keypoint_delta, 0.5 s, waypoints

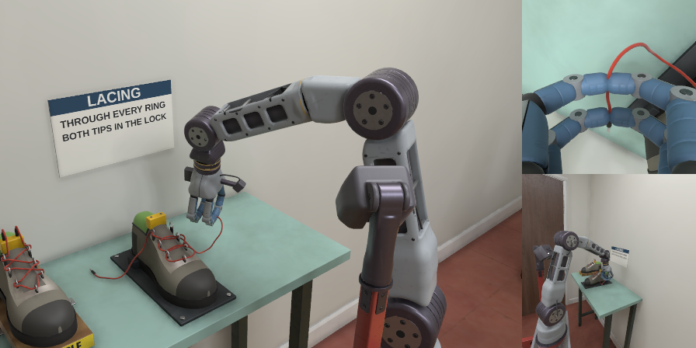R -116 610 1079, -4 98 21, -28 19 -94, 0, tips 19 -6 130, 18 5 130, -18 7 130, -18 -7 130. Base. Camera 697, 1 41 91, 100 -2 0

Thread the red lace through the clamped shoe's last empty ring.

R523460446464477547491487551t500507496i500489494m500489494r500511494 B500500500
